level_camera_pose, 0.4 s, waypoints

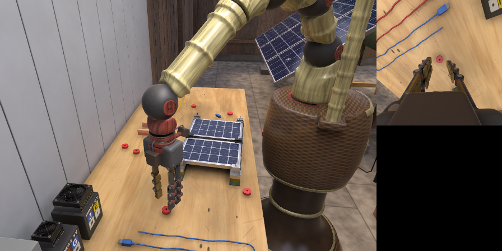R -64 519 561, 0 100 0, -81 0 59, 43. Base. Camera 584, 0 47 88, 100 1 0
R484630390500600500419500559043 B500500500

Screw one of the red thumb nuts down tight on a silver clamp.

R484640390500600500419500559014
